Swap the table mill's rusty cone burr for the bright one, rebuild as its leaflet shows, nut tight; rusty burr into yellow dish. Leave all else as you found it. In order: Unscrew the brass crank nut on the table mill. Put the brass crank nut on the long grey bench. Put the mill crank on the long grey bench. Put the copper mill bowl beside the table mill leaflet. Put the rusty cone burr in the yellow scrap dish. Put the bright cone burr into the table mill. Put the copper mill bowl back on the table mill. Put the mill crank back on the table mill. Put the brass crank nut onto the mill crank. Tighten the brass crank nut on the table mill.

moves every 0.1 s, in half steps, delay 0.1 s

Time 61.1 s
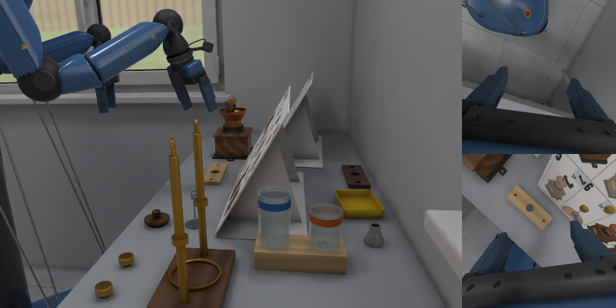C516 R480542517528594521571495430094e398515468 L398550571500600500495500600094e323506548

hold
L506498498503516495500
L515498495505542488460
L520496491509564482460
L524494490514576479460
L528494489521582479473
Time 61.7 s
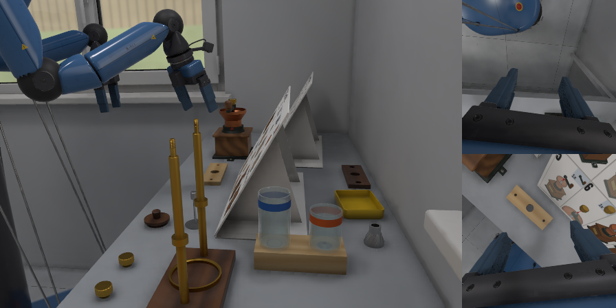C516 R480543517528594521571495430094e398515468 L403549570513599504538491592054e317503552

L528494489523582480500
L528494489526582481500
L529494491529580480500
L529494491534578483500
L526492490539576483500
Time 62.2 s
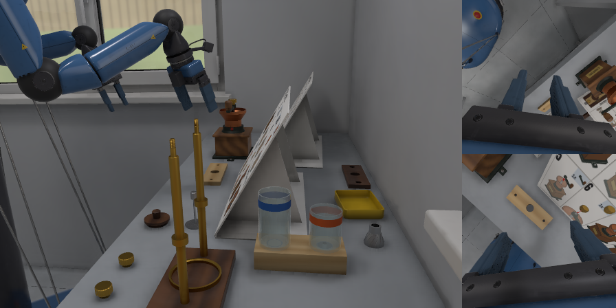C516 R480543517528594521571495430094e398515468 L410548567536593511586462534039e309498566

L526492490541574485500
L526494490546572485500
L528492489550572486500
L528490489553570487500
L526492490555566489500
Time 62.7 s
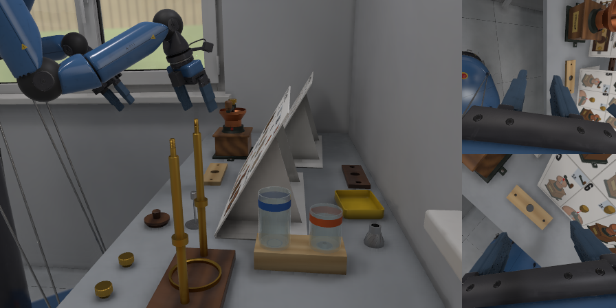C516 R480543517528594521571495430094e398515468 L418546564558580517575455452039e313495590

L526492490558562490500
L528490489562560491500
L526490490565556492500
L524492490561548493500
L520492491553540494500
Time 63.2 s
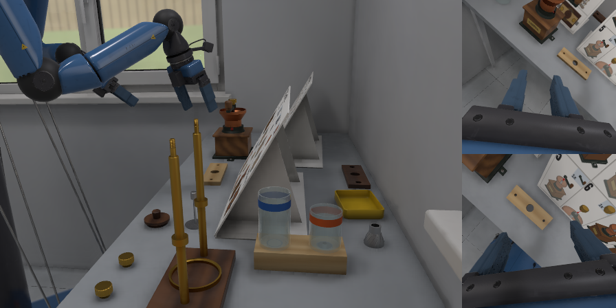C516 R480543517528594521571495430094e398515468 L425543561575563522531496405039e327496606

L513494494534526495500
L503498497514510498500
hold
L500500500500500500500
hold
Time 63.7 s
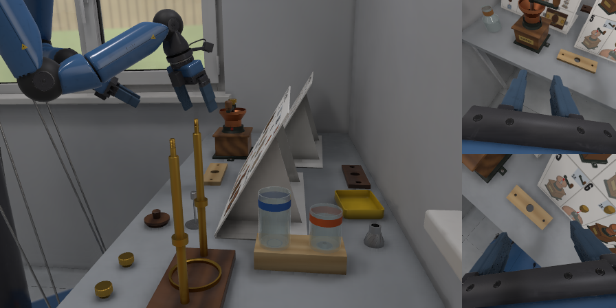C516 R480543517528594521571495430094e398515468 L427543560579558522519511402039e330497608

hold
B500503499
B501510495
B502519490
L500500506 B503529485
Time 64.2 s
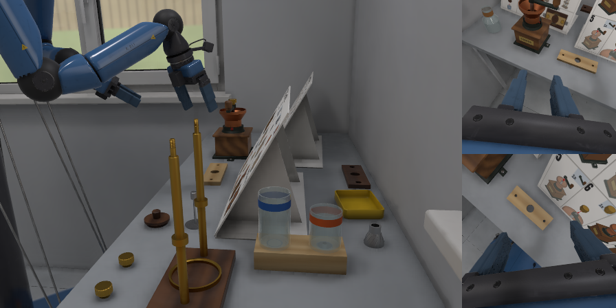C516 R480542518528594521570495428094e397515471 L428542562579557521518511402039e332497612

B504537481
B505543478
B505548476
B505551474
B506552473
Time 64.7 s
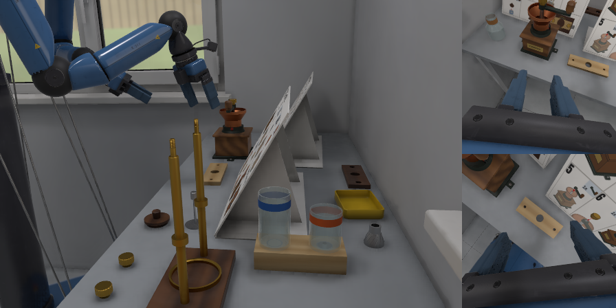C516 R482543533530594518563495423094e396515492 L434543581581558514509510401039e342497638

B506551473
B506549475
B505545477
B504538480
B503530484
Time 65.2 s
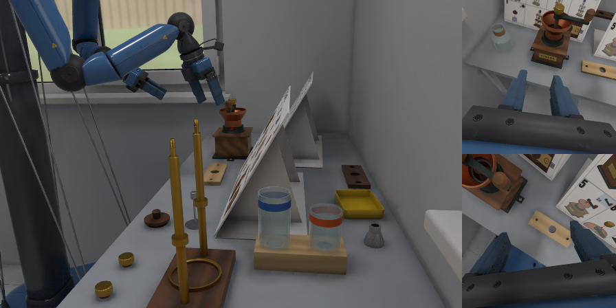C516 R486543547531594515556494417094e397515514 L443543599581558506500510401039e357497664

B502522489
B501513494
hold
hold
R505480515497496505500 B500500500
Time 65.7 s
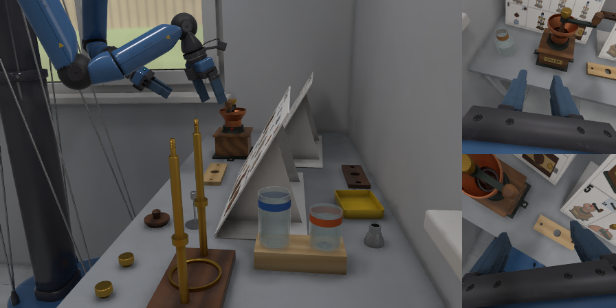C516 R487543550532594514554494416094e397515519 L445543603582558504498510401039e360497670

R512460538493492511460
R520456563490488516460
R525464578489488518460
R526474582489488518500
R526484582491486518460
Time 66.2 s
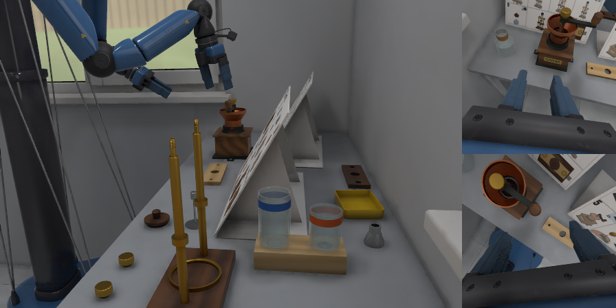C516 R493533567517598508563496422077e415505531 L445543603582558504498510401039e361497670

R526490582491486518465
R526490582491488518500
R522488570492490515500
R518488555493492511500
R510492530497494505500
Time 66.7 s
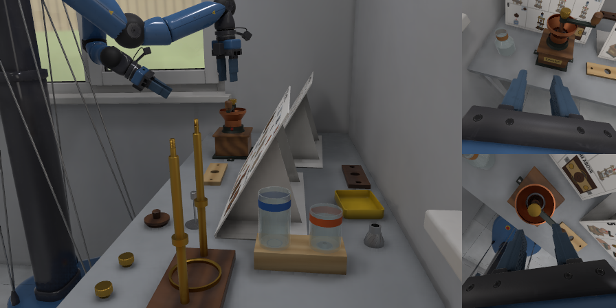C516 R500530587500600500571500430042e431486547 L445543603582558504498510401039e361497670

R503496510
hold
hold
hold
R503520503
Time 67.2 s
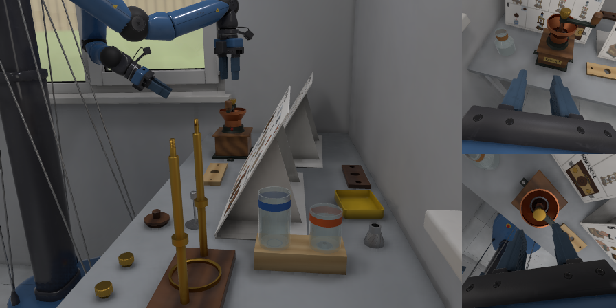C516 R500530588500600501572500431042e432484547 L445543603582558504498510401039e360497670

R506544505
R506560505498500501500
R507566502
R504568501
R502562499
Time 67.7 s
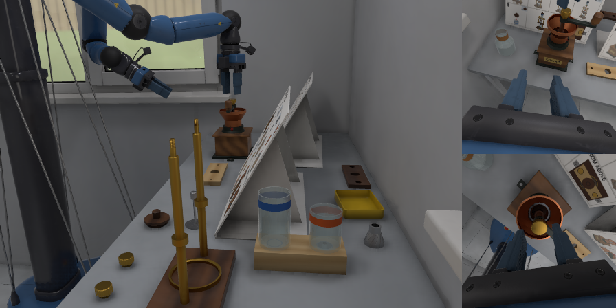C516 R502546589499600499572500431042e433483548 L445543603582558504498510401039e360497670

R500536500
hold
hold
R498500501500500500460
R500500500500500500460
R500498500500500500460
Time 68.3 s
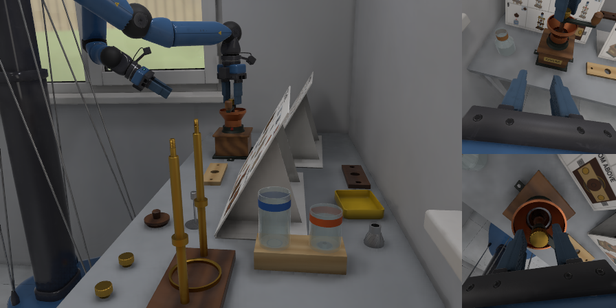C516 R501551589500600499572500431042e434482548 L445543603582558504498510401039e360497670

hold
R500500500
R500500500500500500471
hold
hold
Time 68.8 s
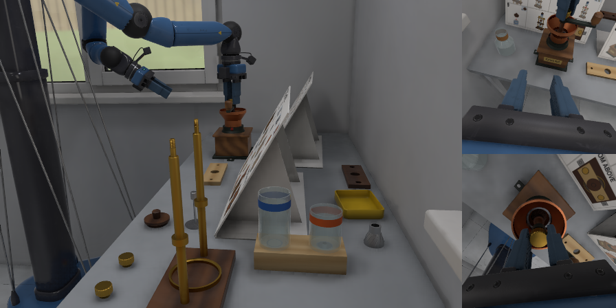C516 R502551589500600499572500431027e434482548 L445543603582558504498510401039e360497670

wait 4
R500500500500484500500
R500500500500462500500
R500500500502430499500
R500500500502402499500
R500500500500390500500
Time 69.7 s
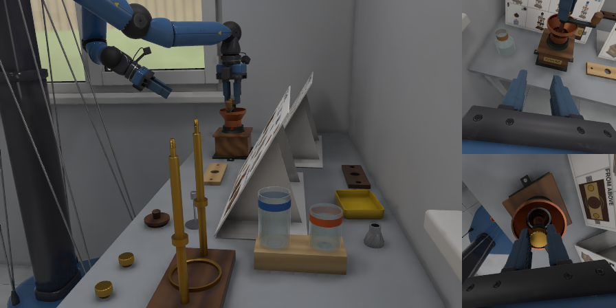C516 R502551589500600500597500474027e433483548 L445543603582558504498510401039e360497670

R500500500500386500500
R500500500500386500500
R500500500500388500500
R498500501500388500500
R498500501500386500500
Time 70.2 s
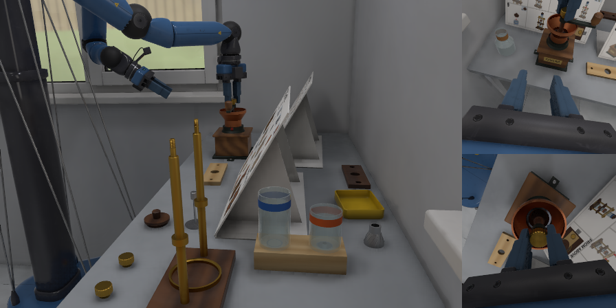C516 R502551589500600500568500574027e433483548 L445543603582558504498510401039e360497670

R498500501500388500500
R498500501500388500500
R500500500500386500500
R500500500500386500500
R500500500500388500500
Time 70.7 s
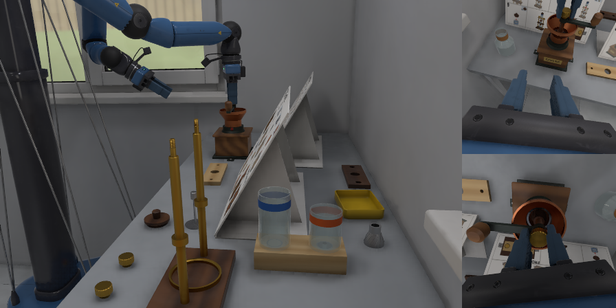C516 R502551589500600500467500594027e433483548 L445543603582558504498510401039e360497670

R498500501500388500500
R498500501500386500500
R498500501500386500500
R500500500500388500500
R500500500500388500500
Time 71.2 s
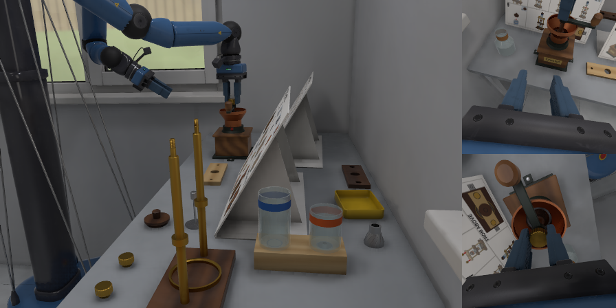C516 R502551589500600500401500515027e433483548 L445543603582558504498510401039e360497670

R500500500500388500500
R500500500500386500500
R500500500500386500500
R500500500500386500500
R500500500500388500500
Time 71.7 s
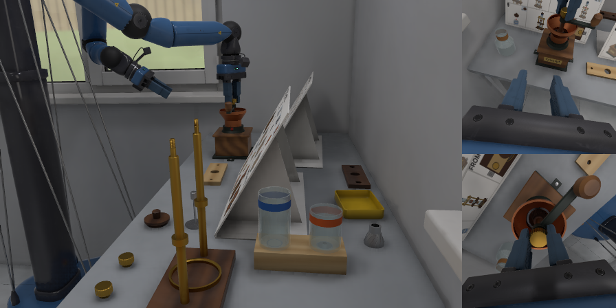C516 R502551589500600500441500419027e433483548 L445543603582558504498510401039e360497670

R500500500500388500510
R500500500500388500508
R500500500500402500500
R500500500500482500500
R500500500500568500500
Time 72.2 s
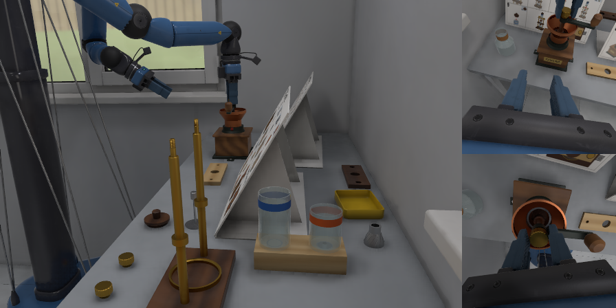C516 R502551589500600500513500401035e433483548 L445543603582558504498510401039e360497670

R500498500500606500500
R500498500500610500500
R500500500500610500500
R500500500500612500500
R500498500500612500500
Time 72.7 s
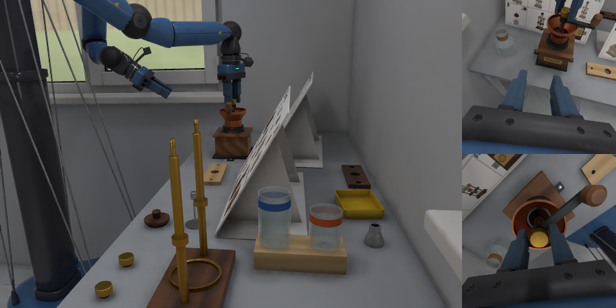C516 R502551589500600500421500438035e433483548 L445543603582558504498510401039e360497670

R498498501500612500500
R498500501500612500500
R500500500500612500500
R500500500500612500500
R500500500500612500500
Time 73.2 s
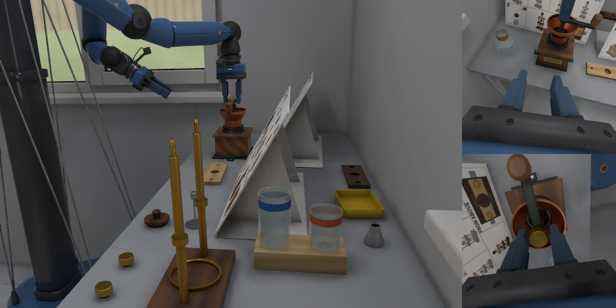C516 R502551589500600500408500540035e433483548 L445543603582558504498510401039e360497670

R499500498500612500500
R499498498500612500500
R500500500500610500500
R500500500500610500500
R500498500502612499500
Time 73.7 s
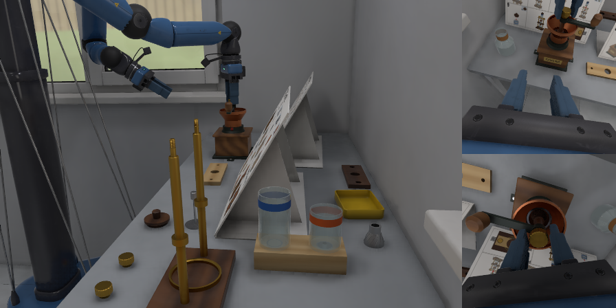C516 R502551589500600500491500600035e433483548 L445543603582558504498510401039e360497670

R500498500502612499500
R500500500500612500500
R500500500500612500500
R500500500500612500500
R500500500500610500500
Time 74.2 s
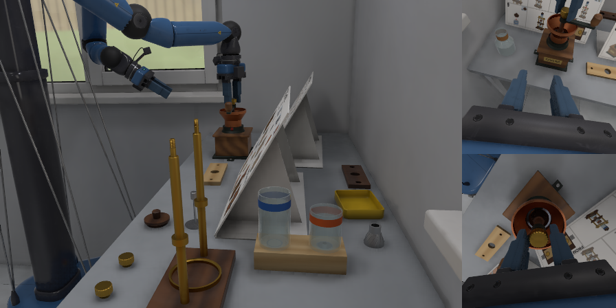C516 R502551589500600500584500555035e433483548 L445543603582558504498510401039e360497670

R500498500500610500500
R500500500500612500465
R500500500500612500500
R500498500500596500500
R500498500500516500500
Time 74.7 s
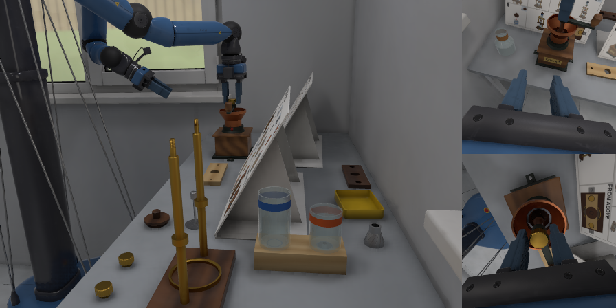C516 R502551589500600500590500457032e434482549 L445543603582558504498510401039e360497670

R500498500500432500500
R500500500502396499500
R500500500502388499500
R500500500500388500500
R500500500500388500500
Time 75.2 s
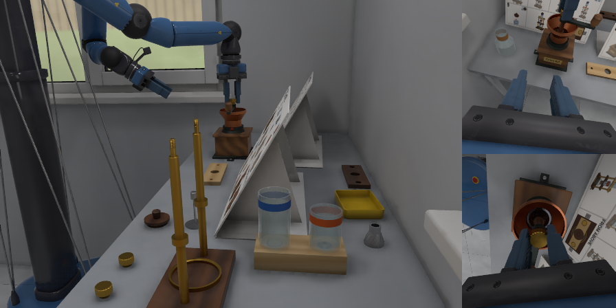C516 R502551589500600500591500542027e433482548 L445543603582558504498510401039e360497670

R500500500500388500500
R500500500500388500500
R500500500500388500500
R500498500500388500500
R500498500500388500500
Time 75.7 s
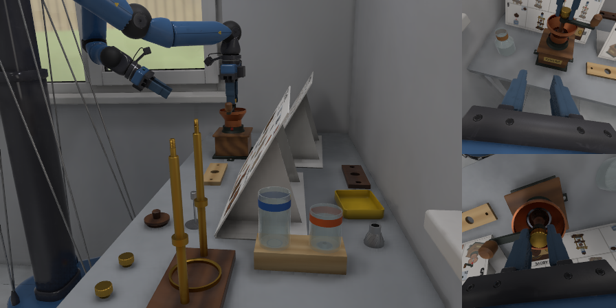C516 R501550589500600500506500600027e433483548 L445543603582558504498510401039e360497670

R500498500500388500500
R500498500500388500500
R501498502500388500500
R501498502500388500500
R501498502500388500500
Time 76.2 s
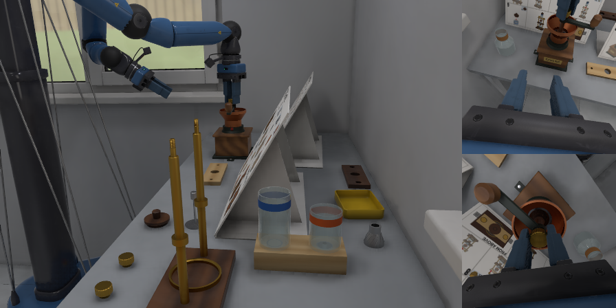C516 R502550589500600500415500553027e433483548 L445543603582558504498510401039e360497670

R501498502500388500500
R501498502500388500500
R499498503500388500500
R499498503500388500500
R499498503501388502500
